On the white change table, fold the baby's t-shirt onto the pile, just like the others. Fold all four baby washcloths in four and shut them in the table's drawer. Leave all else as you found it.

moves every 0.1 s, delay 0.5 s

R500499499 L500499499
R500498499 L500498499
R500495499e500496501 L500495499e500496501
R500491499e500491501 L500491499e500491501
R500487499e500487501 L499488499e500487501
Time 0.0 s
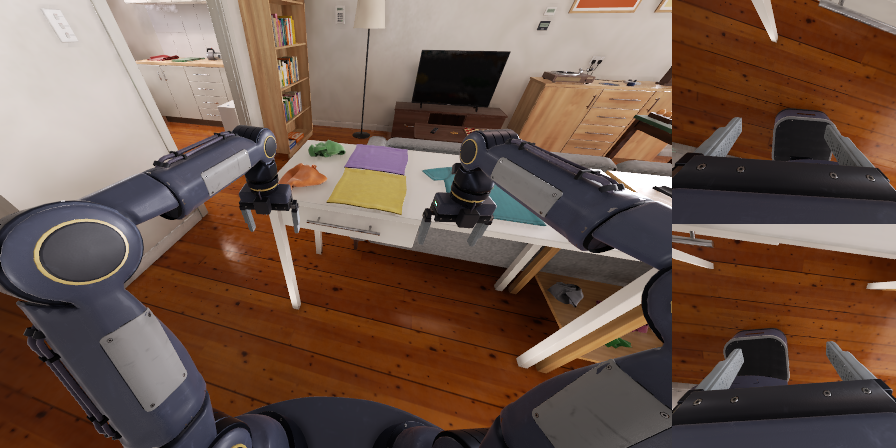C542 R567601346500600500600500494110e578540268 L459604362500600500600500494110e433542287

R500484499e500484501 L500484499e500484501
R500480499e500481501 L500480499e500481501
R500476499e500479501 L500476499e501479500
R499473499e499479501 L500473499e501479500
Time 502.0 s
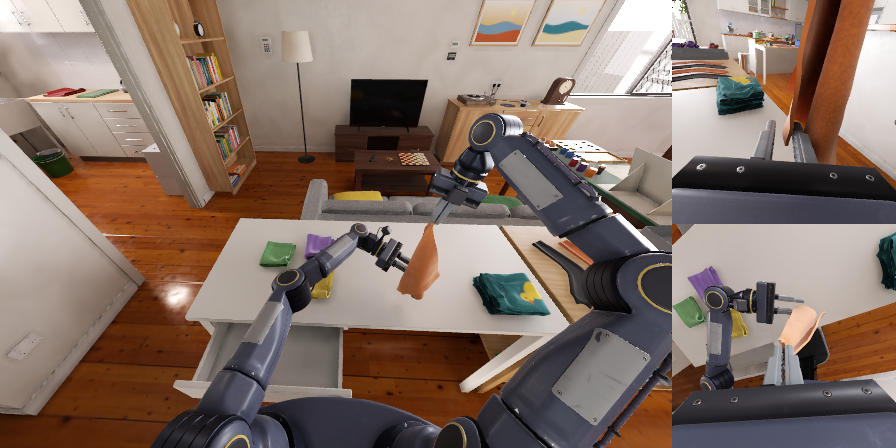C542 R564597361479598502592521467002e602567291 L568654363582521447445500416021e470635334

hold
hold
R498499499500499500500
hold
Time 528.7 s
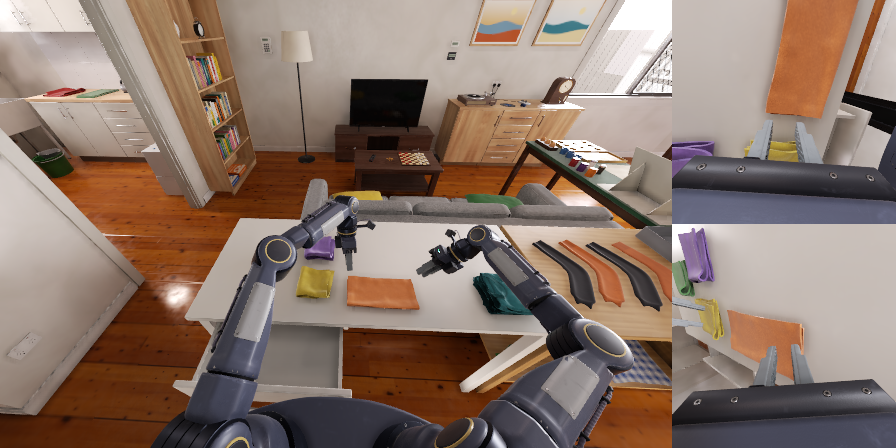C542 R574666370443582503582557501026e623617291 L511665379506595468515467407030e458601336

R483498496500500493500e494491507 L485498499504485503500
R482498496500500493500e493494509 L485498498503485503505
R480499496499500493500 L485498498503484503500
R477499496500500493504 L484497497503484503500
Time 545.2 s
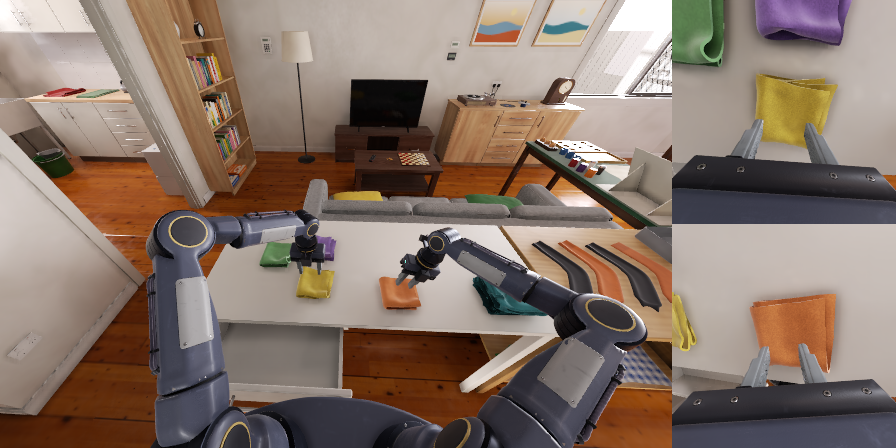C542 R557672361477597502597523495041e617602298 L477669374500600500600500494054e428575323

R497515499500500494500e491506511
R498513499500500496500
R499510499500500497500
R500505499
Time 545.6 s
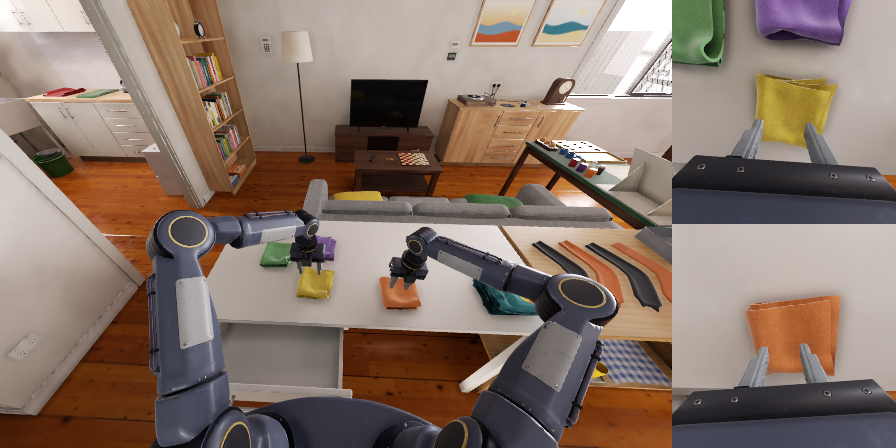C542 R555676362492600500600508495044e610600305 L477669374500600500600500494054e428575323

R500501499
hold
hold
hold
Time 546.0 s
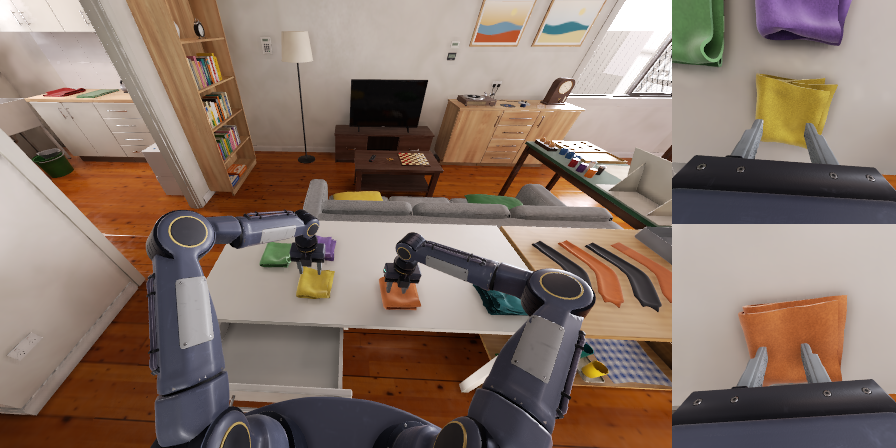C542 R554682362500600500600500495044e607602308 L477669374500600500600500494054e428575323

R500501499
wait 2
R500501499
hold
R500501499500502500500
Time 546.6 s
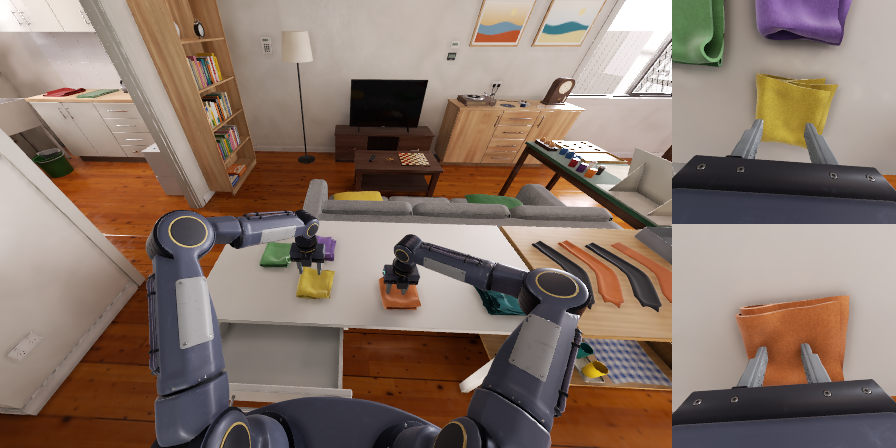C542 R554683362500600500600500494044e607602309 L477669374500600500600500494054e428575323

R500501499500505500500
R500501498500508500500
R500501498500511500500
R499501498500513500500
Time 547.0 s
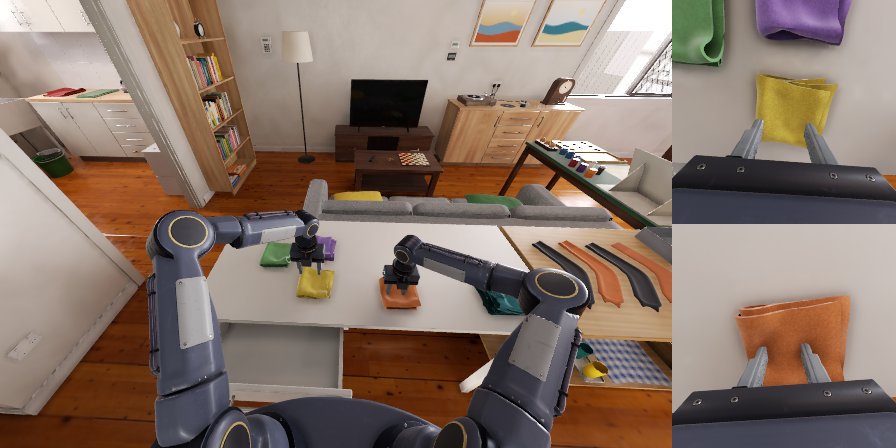C542 R554684362500600500600500494044e607603309 L477669374500600500600500494054e428575323

R499500498500514500500
R500501497500514500500
R500501497500514500500
R500501497500514500500
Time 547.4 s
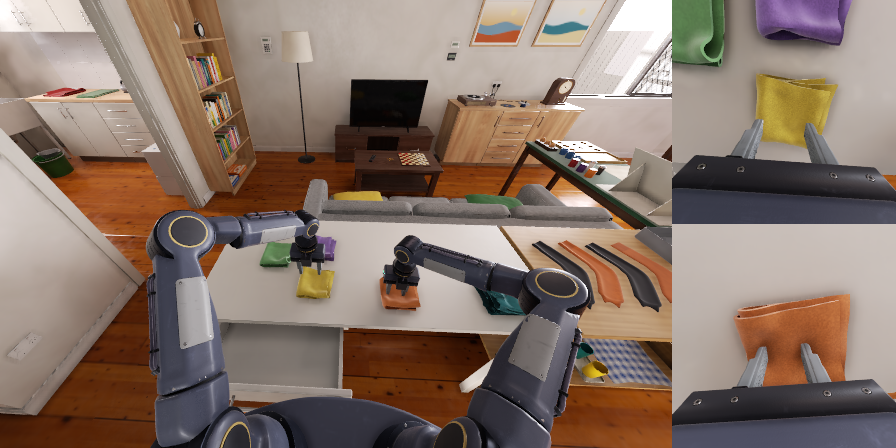C542 R554684362500600500598500480043e607602309 L477669374500600500600500494054e428575323

R500501497500514500500
R499501498500514500500
R499501498500514500500
R500501497500514500500
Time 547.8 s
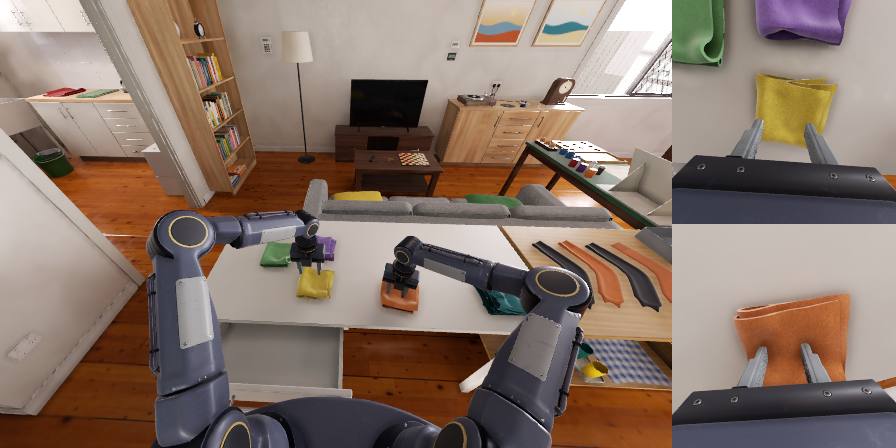C542 R554684361500600500592500460044e607600309 L477669374500600500600500494054e428575323

R500502497500514500500
R500501497500514500500
R500501497500514500500
R500501498500514500500
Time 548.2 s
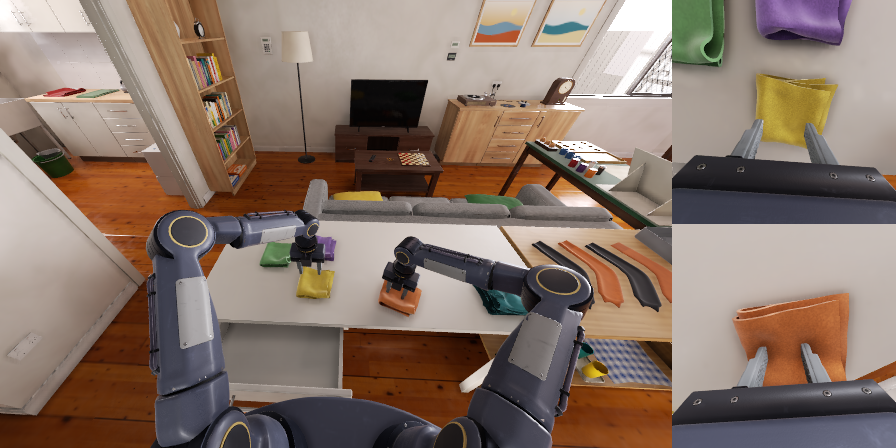C542 R554684361500600500583500445043e606599309 L477669374500600500600500494054e428575323

R500501498500514500500
R500502497500515500500
R499501497500514500500
R499501497500514500500
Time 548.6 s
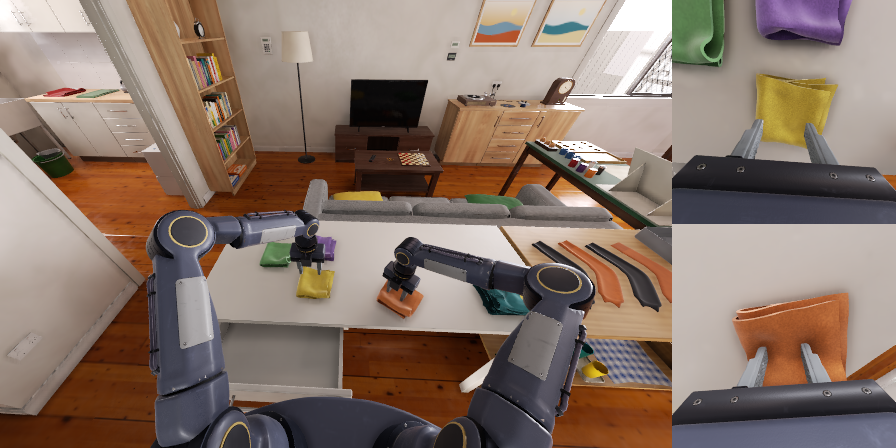C542 R554684360500600500570500429043e606597308 L477669374500600500600500494054e428575323

R500502497500514500500
R500501497500514500500
R500501497500514500500
R500502497500514500500
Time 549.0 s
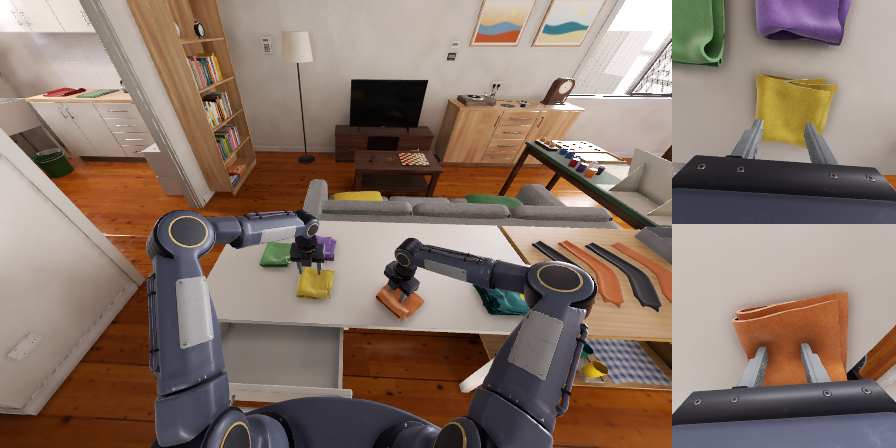C542 R554684360500600500553500416043e606596308 L477669374500600500600500494054e428575323

R500501497500514500500
R500501497499514500500
R500502497499514500500
R500501498500514500500
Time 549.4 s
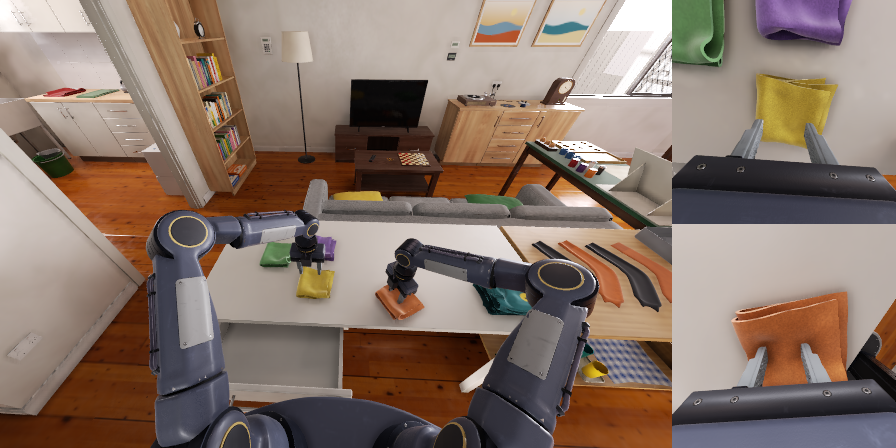C542 R554684359500600500535500406043e605594308 L477669374500600500600500494054e428575323

R499501498500514500500
R499502497500513500500
R500501497500510500500
R500501498500507500500
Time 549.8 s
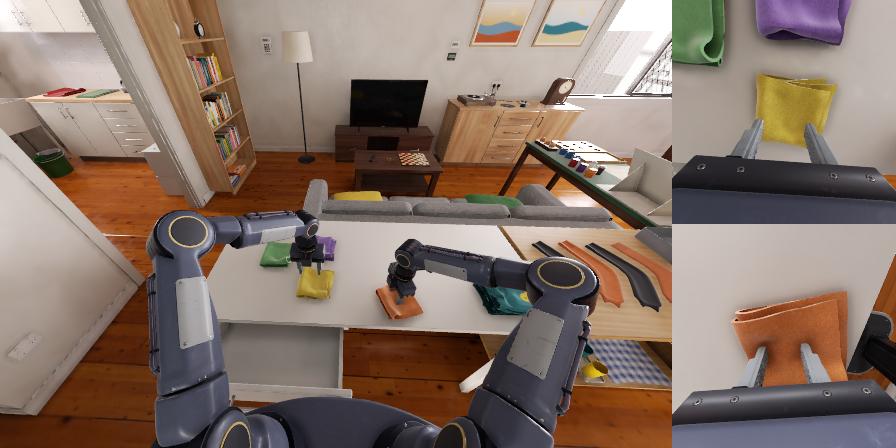C542 R554684358500600500512500401043e604592308 L477669374500600500600500494054e428575323

hold
hold
R500501498
R500501495
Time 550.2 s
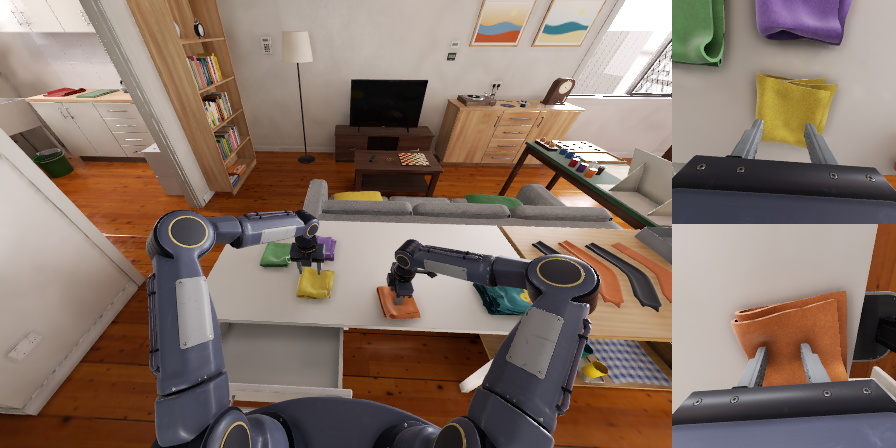C542 R554684358500600500496500400043e604590308 L477669374500600500600500494054e428575323

R500501491
R499502487
R499502485
R499501483
R499501483
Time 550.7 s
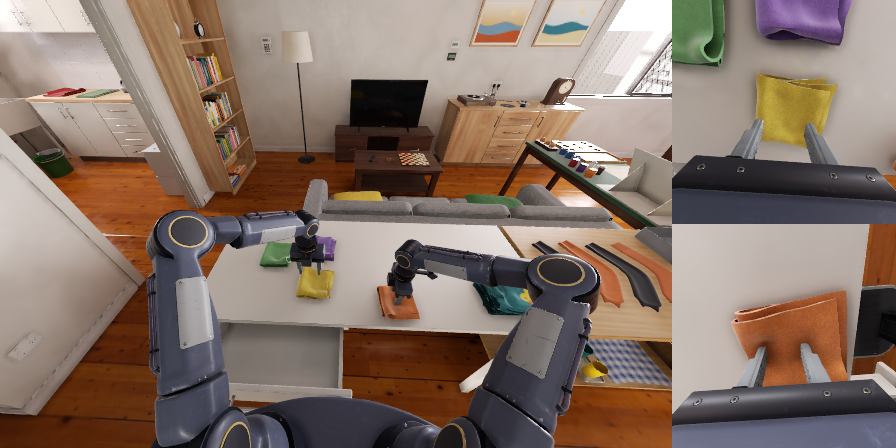C542 R554684358500600500494500400043e604590308 L477669374500600500600500494054e428575323

R499502483
R499502483
R499501482
R500502483
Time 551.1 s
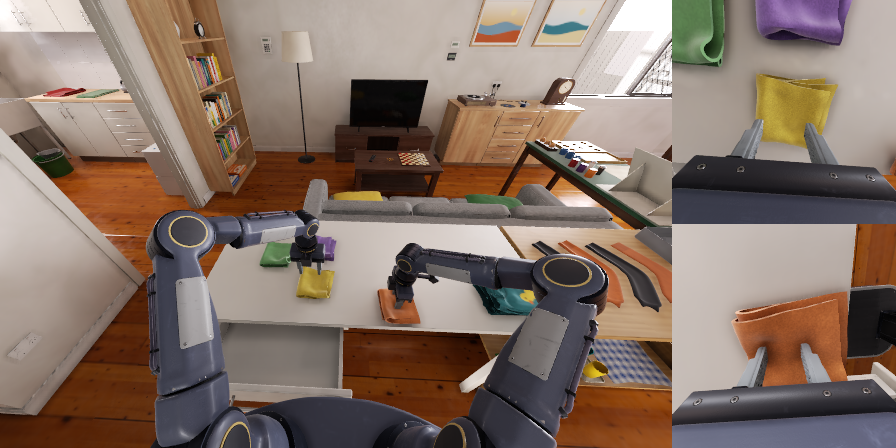C542 R554684353500600500494500400043e605588305 L477669374500600500600500494054e428575323

R500502486
R499501489
R499501492
hold
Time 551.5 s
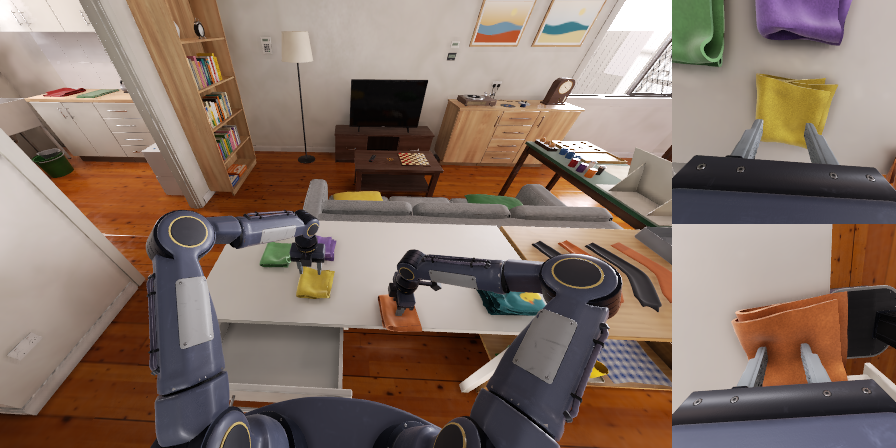C542 R553684346500600501494501400043e605585303 L477669374500600500600500494054e428575323

hold
R500502498
R500498499500500500500
R500493498
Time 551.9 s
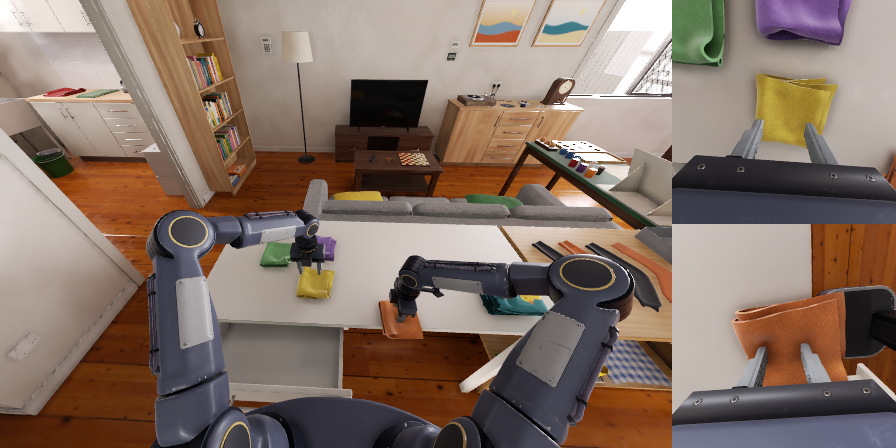C542 R553684342500600500494500400043e606583302 L477669374500600500600500494054e428575323

R500487497500500500504
R500479498502500499500
R499472498506500499509
R499470495510500500500e501476478
R501471491511500500511e501475473
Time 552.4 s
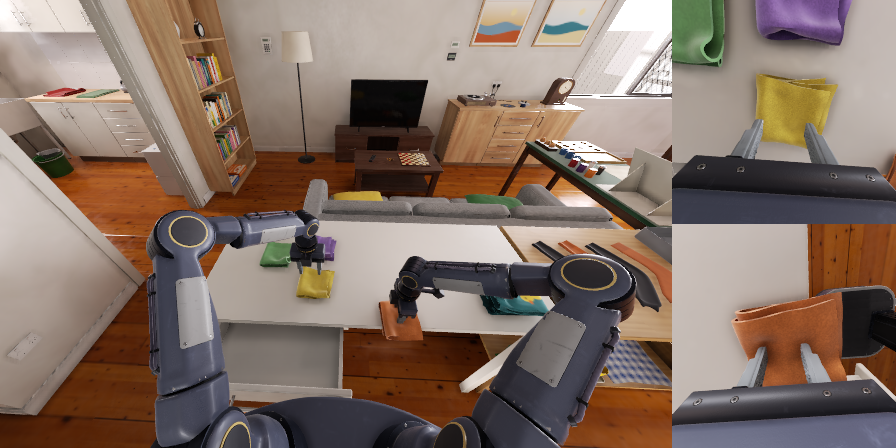C542 R553683342500600500494500400044e606582301 L477669374500600500600500494054e428575323

R501476490510500499500e499477475
R500483491508500499500
R500491495
hold
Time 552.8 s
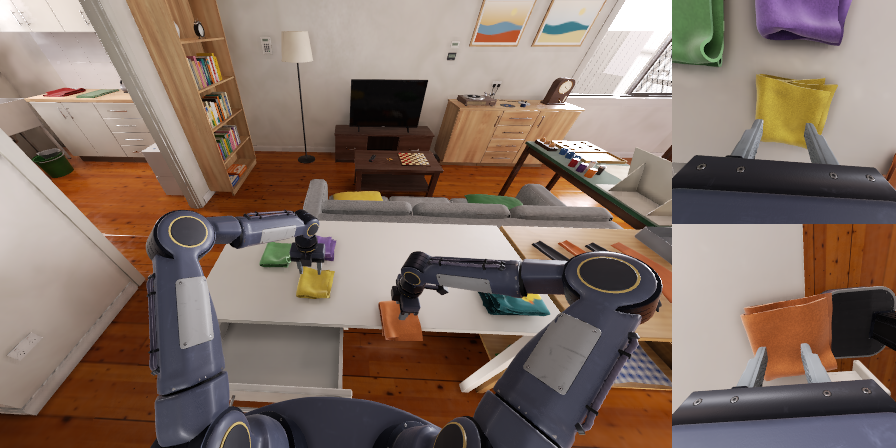C542 R553674341501600507494507400052e606573294 L477669374500600500600500494054e428575323

hold
L500503499
L500507499500500500495
L500512499
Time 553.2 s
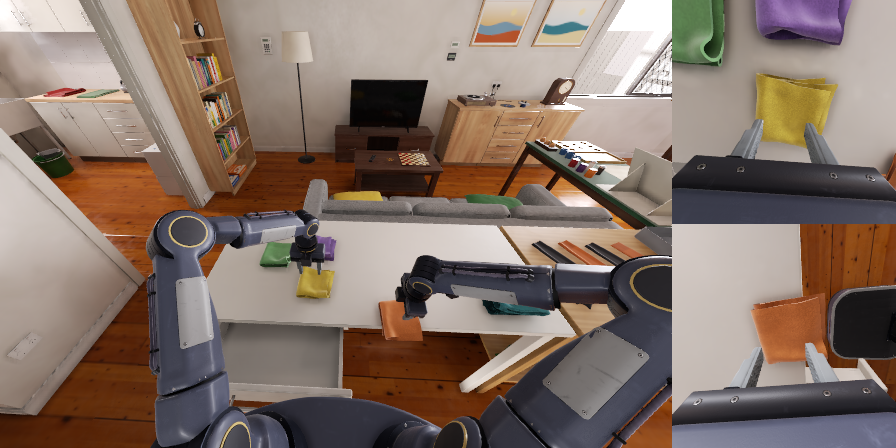C542 R553664338502598520494520402056e605565285 L477668374500600500600500494054e428575324

L500514499500499500491
L500515499
L500515499
L500516499
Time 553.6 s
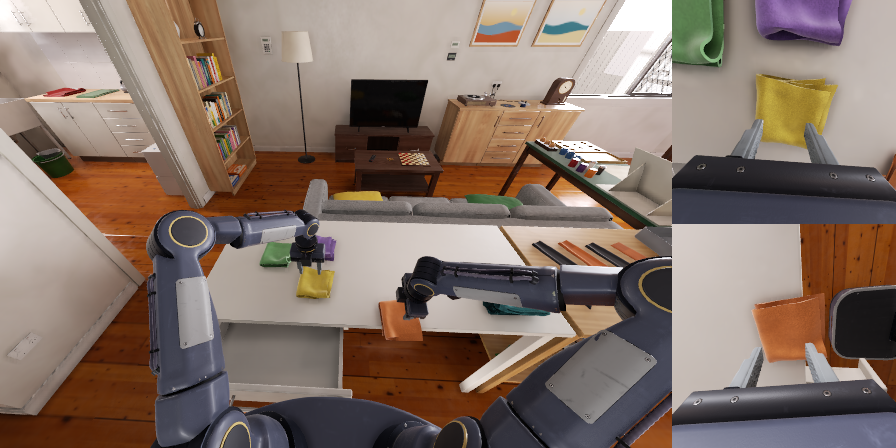C542 R553664337502598520494520402056e605565285 L477670374500600500600500494054e428576324

L500515499501500500500
L499512499
L499509498
hold
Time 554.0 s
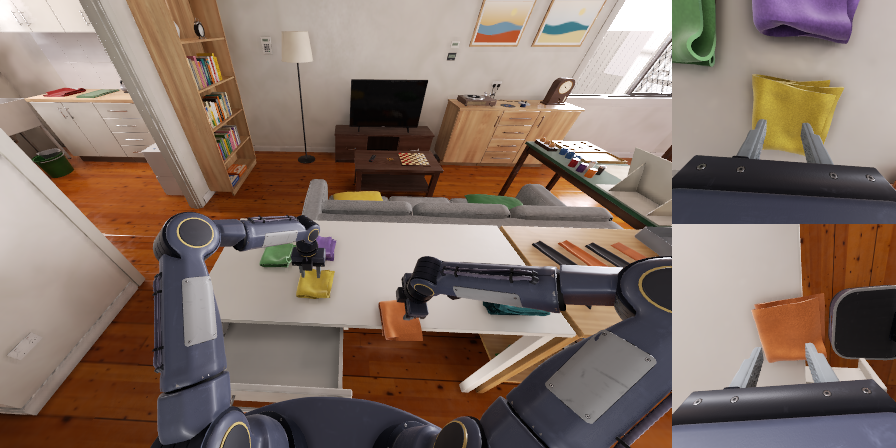C542 R553664337502598520494520402056e605565285 L477677374500600499600500495045e429579326

L500501499500500500497
L500500499500500500496
L500500499500500500508
hold
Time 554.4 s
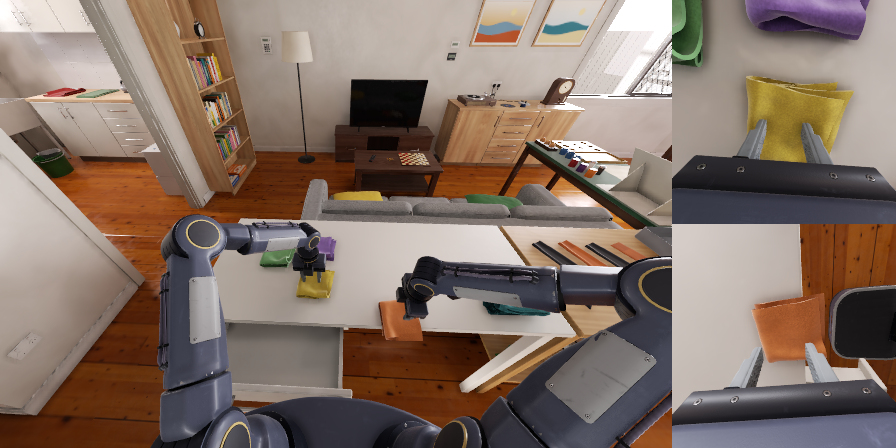C542 R553664337502598520494520402056e605565285 L477683374500600500600500495045e430582328

hold
hold
hold
hold
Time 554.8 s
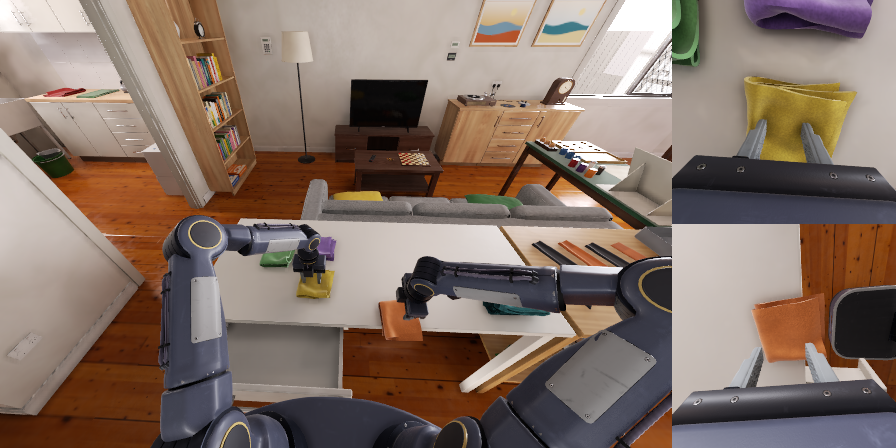C542 R553664337502598520494520402056e605565285 L477683374500600500600500495045e430582328

hold
L499501499
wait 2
L500501499
hold
L499501499500502500500
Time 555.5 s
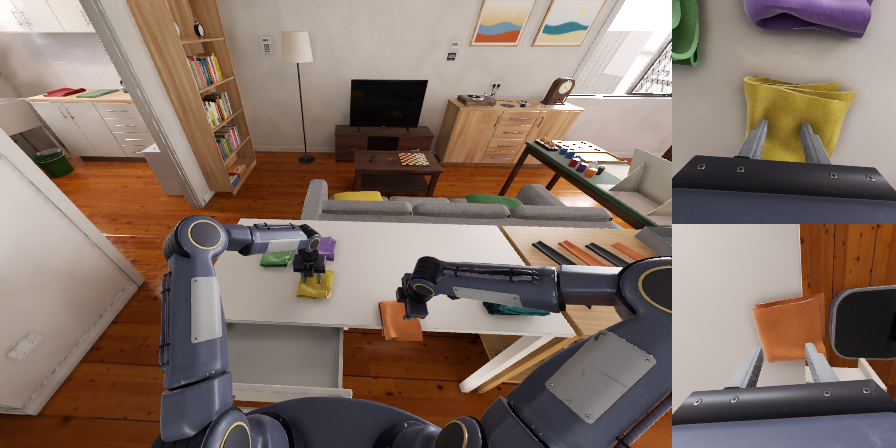C542 R553664337502598520494520402056e605565285 L477683374500600500600500495043e430582328

L499501498500505500500
L499502497500509500500
L498501496500512500500
L498501495500514500500
L498502495500514500500
L498502495500514500500
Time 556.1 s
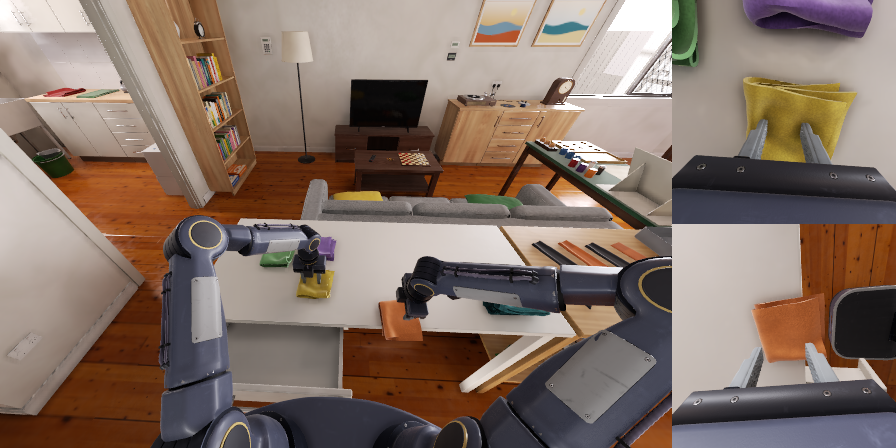C542 R553664337502598520494520402056e605565285 L477683374500600500600500491043e430582328

L499501495500515500500
L499501495499515500500
L498501494499514500500
L498502495500514500500
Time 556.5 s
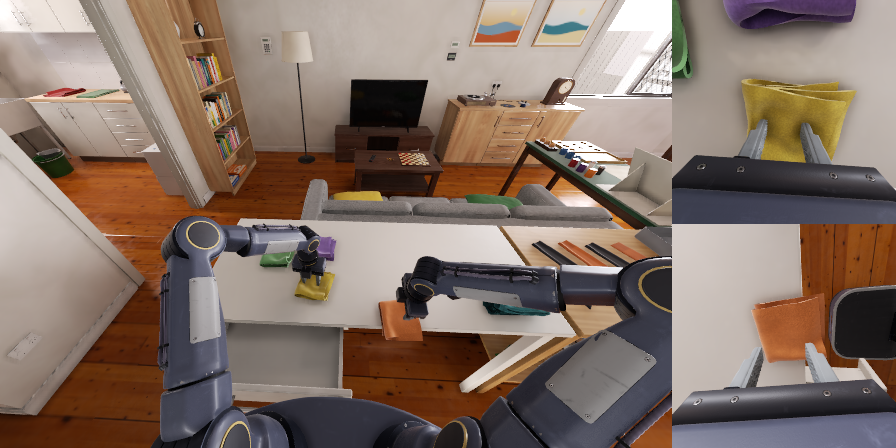C542 R553664337502598520494520402056e605565285 L477684373500600500597500475043e428582328

L498501495500514500500
L498501495500514500500
L498502495500515500500
L499502494500515500500
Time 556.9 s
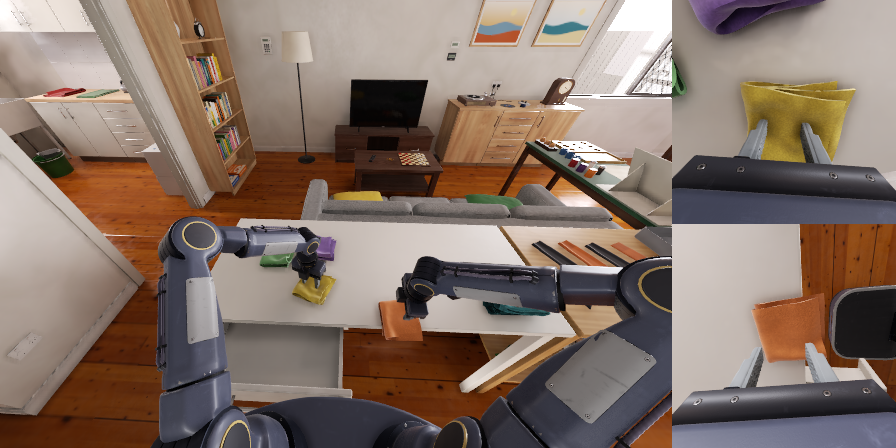C542 R553664337502598520494520402056e605565285 L476684371500600500588500452043e427583327

L498501494499515500500
L498501495499515500500
L499502495500514500500
L499502494500514500500
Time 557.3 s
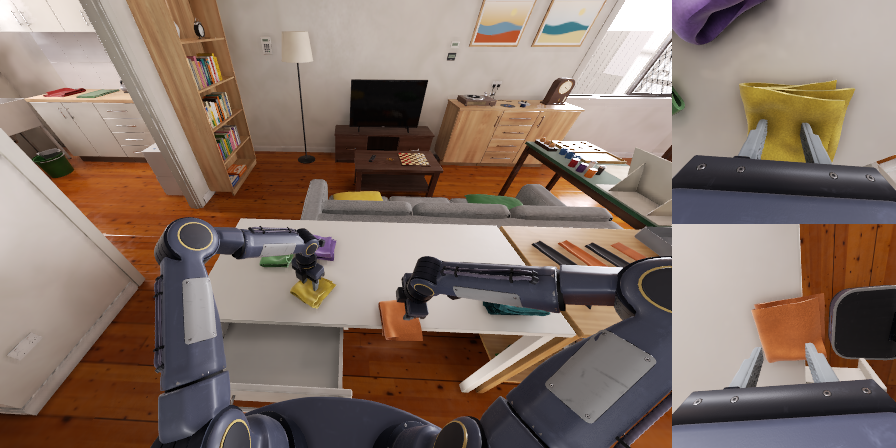C542 R553664338502598520494520402056e605565285 L476684370500600501576501435043e425583327

L498501494500515500500
L498502495500515500500
L498502495499515500500
L499502494499514500500
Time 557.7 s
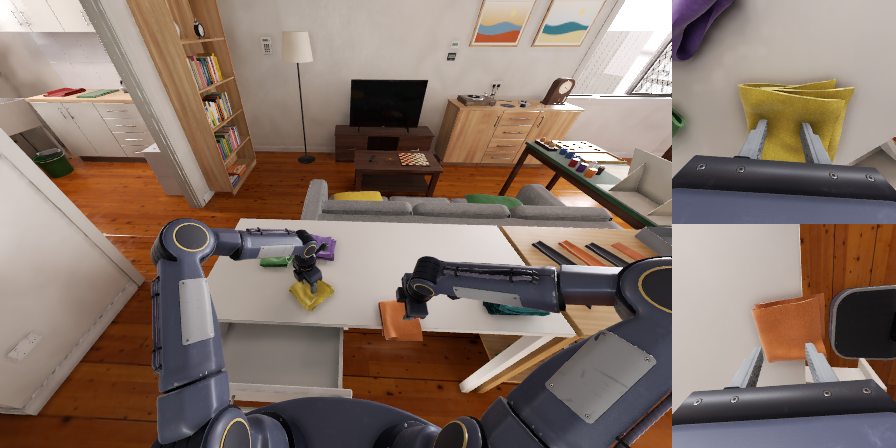C542 R553664338502598520494520402056e605565285 L475684368500600500560500420043e424583326

L499502494500514500500
L499501494500515500500
L498502494499515500500
L498502495499515500500
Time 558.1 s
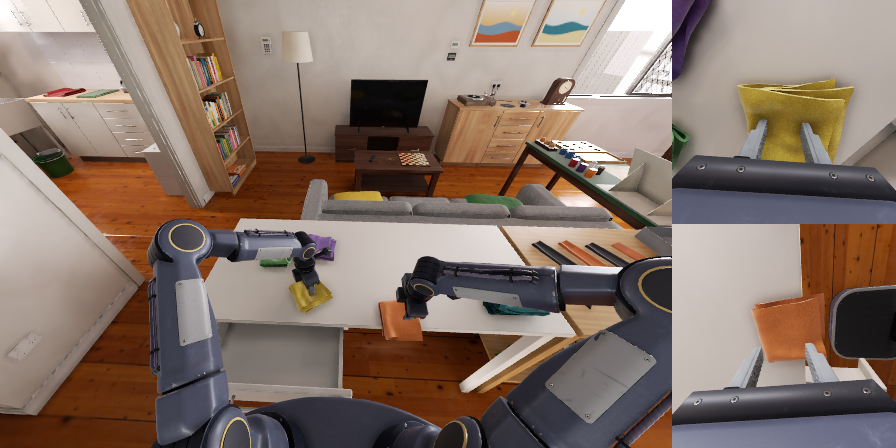C542 R553664338502598520494520402056e605565285 L475684367500600501544501410043e422583326

L498502495500515500500
L499502494500515500500
L499502494500514500500
L499501495499513500500
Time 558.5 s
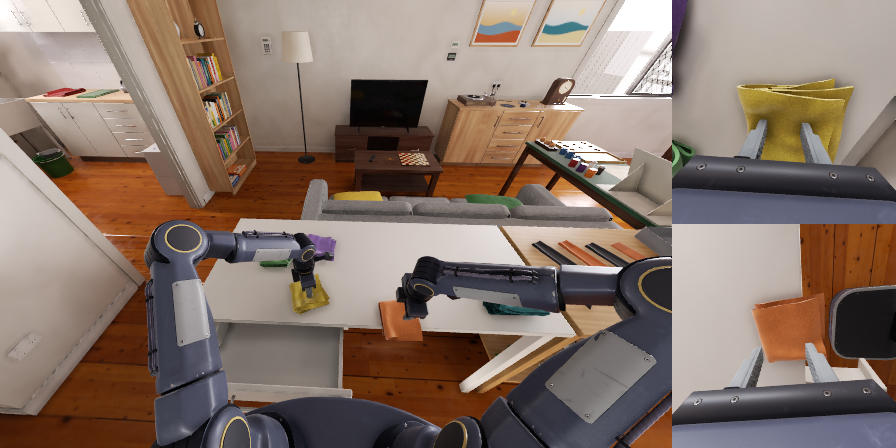C542 R553664338502598520494520402056e605565285 L474684365500600500521500402043e421584325

L499501495499510500500
L499502496500507500500
hold
hold
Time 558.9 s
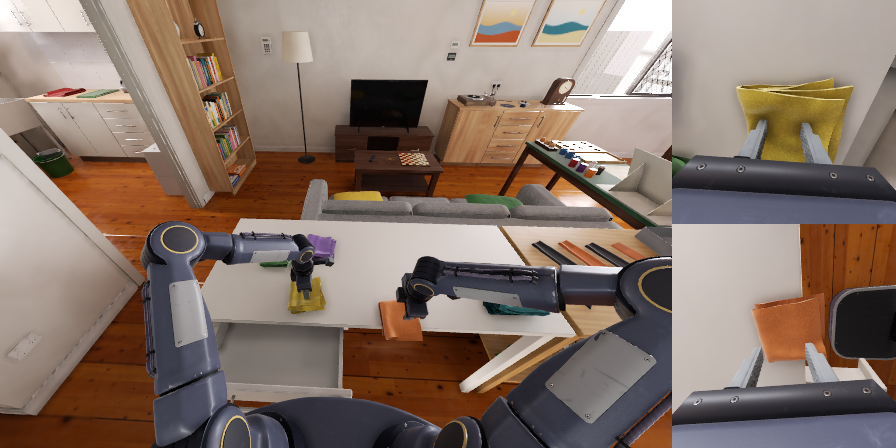C542 R553664338502598520494520402056e605565285 L474684364500600501502501400043e419584325

hold
L499502496
L499502493
L498502489
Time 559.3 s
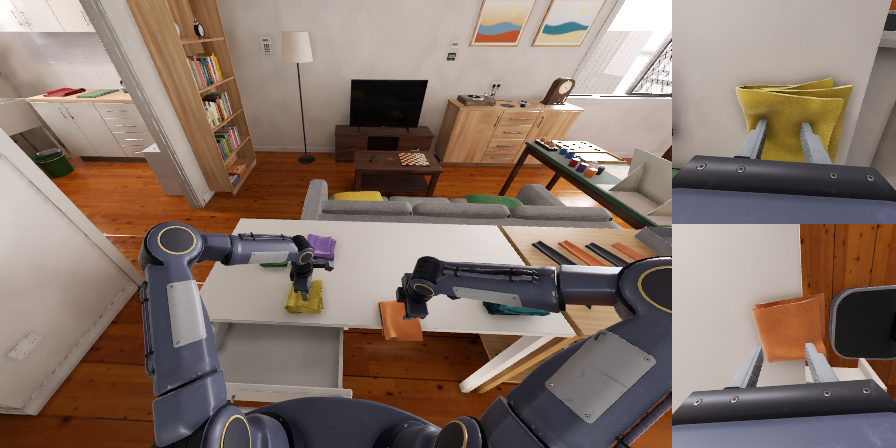C542 R553664338502598520494520402056e605565285 L474684363500600501489501401043e419584325

L498502485
L498502482
L498502481499501500500
L498501482
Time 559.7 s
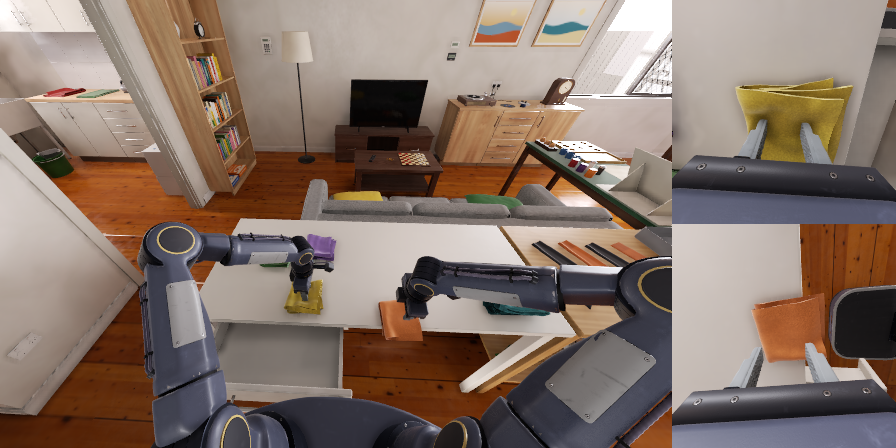C542 R553664338502598520494520402056e605565285 L473684361500600501489501401043e418583324

L499502482499500500500
L499502482
L498501482
L498502483
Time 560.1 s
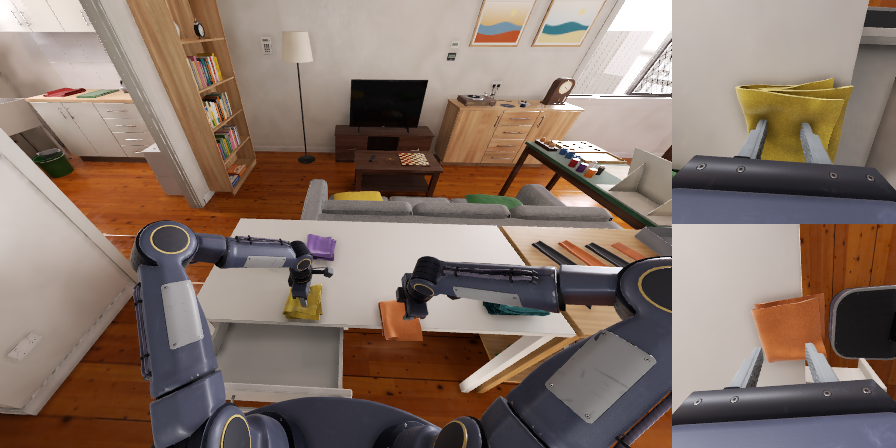C542 R553664338502598520494520402056e605565285 L473684355500600501489501401043e417581322

L499502487
L499501491
hold
hold
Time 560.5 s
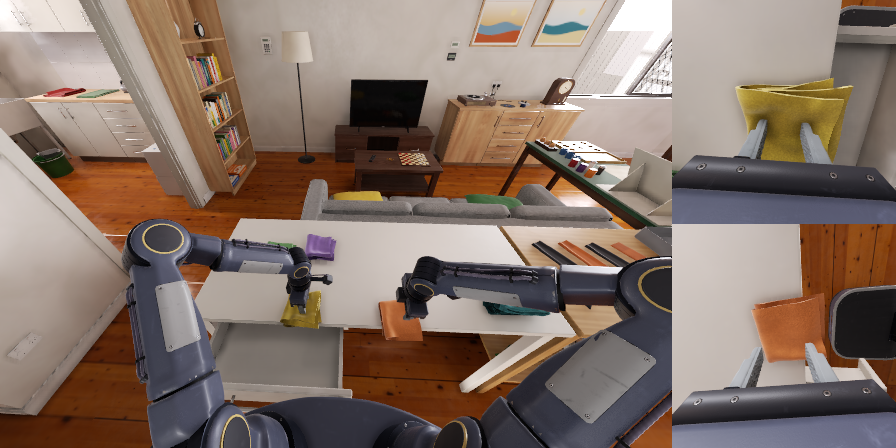C542 R553664338502598520494520402056e605565285 L472684349500600500489500401043e416578320

hold
hold
L500490498
L500480498499499500500
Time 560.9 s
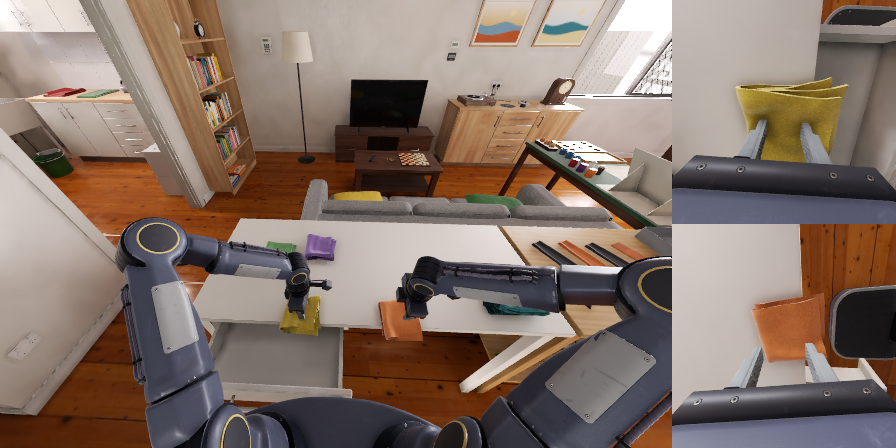C542 R553664338502598520494520402056e605565285 L472684346500600500489500401043e416577319

L501474501500495500500
L501472507500489500500
L502473516501486500500
L502477524501485500500
L503481529501484500500
L503486529501484500500
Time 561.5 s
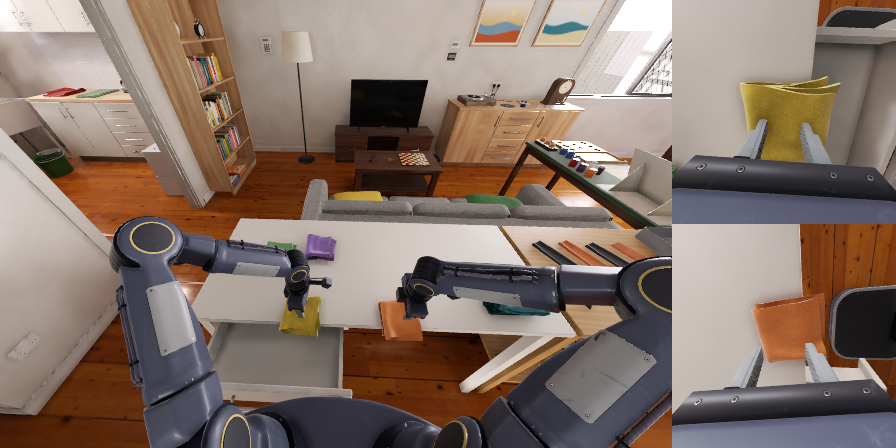C542 R553664338502598520494520402056e605565285 L472677346500600500492500400043e416572316

L502491528502484499500e506506508
L502495525502484499500e505508508
L502498523502485499500
L503499522503485499500
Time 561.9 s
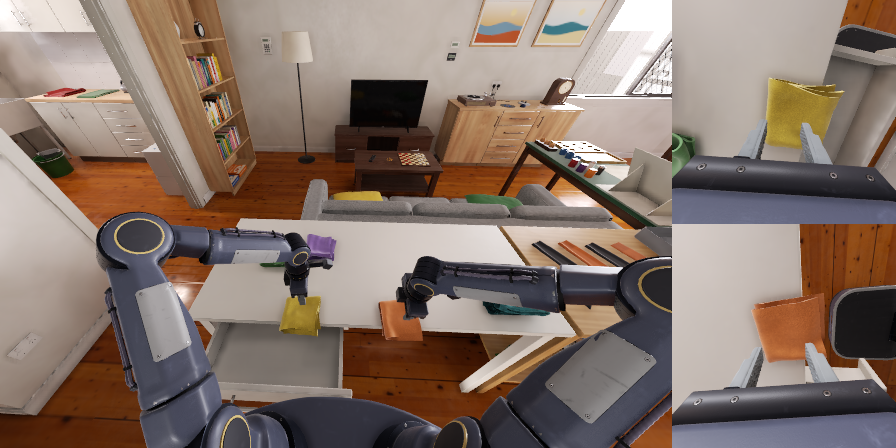C542 R553664338502598520494520402056e605565285 L473667354500600501512501401043e418569315

L502500521503484498500
L503500519502484498500
L502499520502484498500
L502499520503485499500
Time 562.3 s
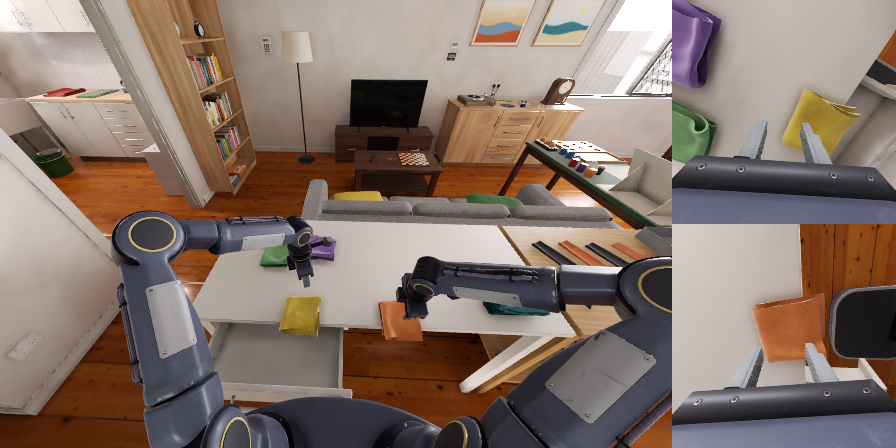C542 R553664337502598520494520402056e605565285 L474664367501600503538503408043e421571318

L503499520503485499500
L503499520502484498500
L503500520502484498500
L502500520503485499500
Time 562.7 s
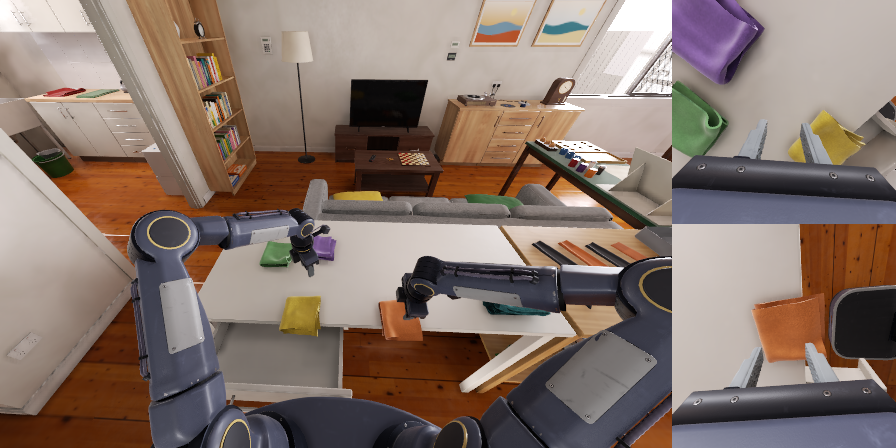C542 R553664337502598520494520402056e605565285 L476664376502600506557504418043e425573321

L502499521503485498500
L502499522502484498500
L502500523502484498500e511513510
L503500524503485498500e511514510
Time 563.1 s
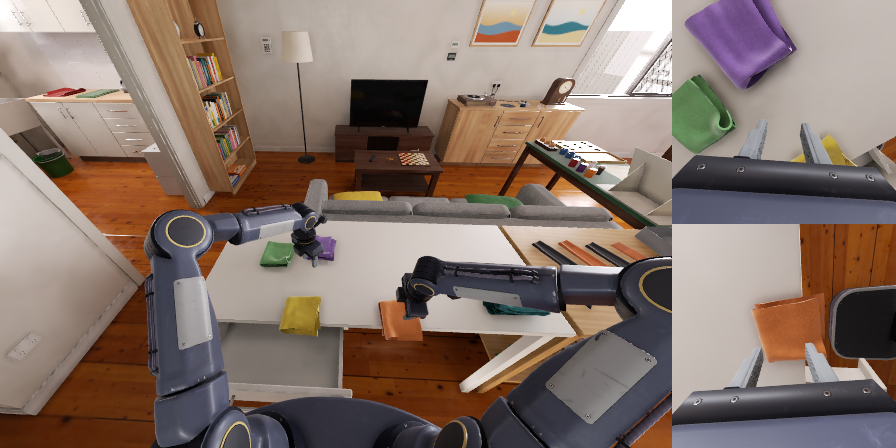C542 R553664337502598520494520402056e605565285 L477664385503599510575505434043e429576324

L503502525503485498500
L503505526503485497500
L503507528504485497500
L503508527504485497500
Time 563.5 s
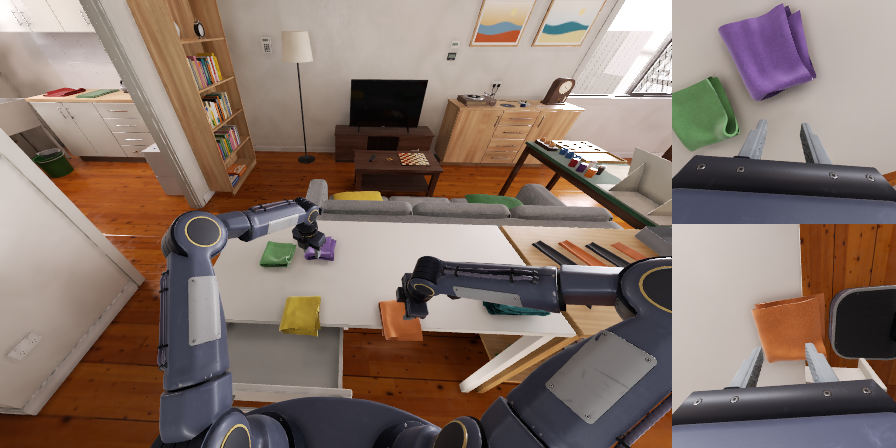C542 R553664337502598520494520402056e605565285 L478664395502599513589504455043e434580328

L503507524503487497500
L501506518502491498500
L500502508502495499500
L500500502
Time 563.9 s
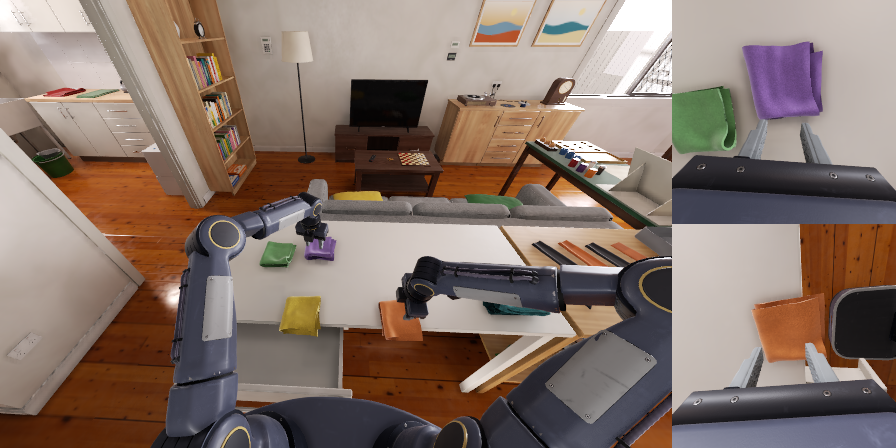C542 R553664337502598520494520402056e605565285 L480667408502598519598502479043e440587332

R499499498
hold
hold
L499502500
